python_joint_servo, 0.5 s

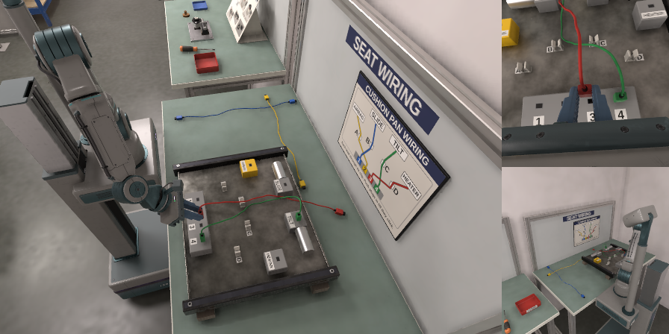R joints 82 17 6 126 62 43 -122, 292 -386 148, 65 -3 -76, -7 -100 -2, 18. Torso joints 522. Base. Camera 324 -874 918, 17 62 -77, 96 -27 0
arm.servo_j([1.433, 0.300, 0.102, 2.196, 1.077, 0.751, -2.121])
arm.gripper.move(0.018)
torso.move(0.522)
base.move(0.000, 0.000, 0.000)

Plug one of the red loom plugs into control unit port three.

arm.servo_j([1.455, 0.339, 0.098, 2.202, 1.104, 0.738, -2.203])
arm.gripper.move(0.000)
